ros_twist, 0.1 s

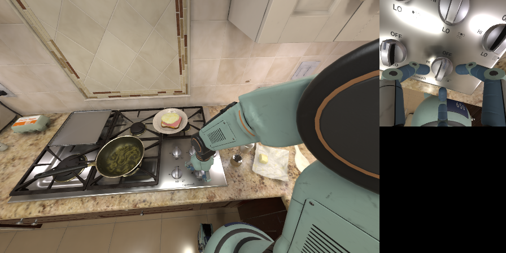R 279 185 40, -1 0 -100, -2 -100 0, 55, tips 0 -36 137, 31 17 137, -30 17 137. Base. Head 5 50. Camera 47 217 635, 64 5 -77, 9 -100 0

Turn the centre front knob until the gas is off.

twist: {linear: {x: -0.010, y: 0.001, z: 0.153}, angular: {x: 0.00, y: 0.00, z: 0.00}}
gripper: {position: 0.056}
thumb: {thumb_x: 0.000, thumb_y: 0.000, thumb_z: 0.000}
index: {index_x: 0.000, index_y: 0.000, index_z: 0.000}
middle: {middle_x: 0.000, middle_y: 0.000, middle_z: 0.000}
cmd_vel: {linear: {x: 0.000, y: 0.000}, angular: {z: 0.00}}
head: {pan: 0.00, tilt: 0.00}
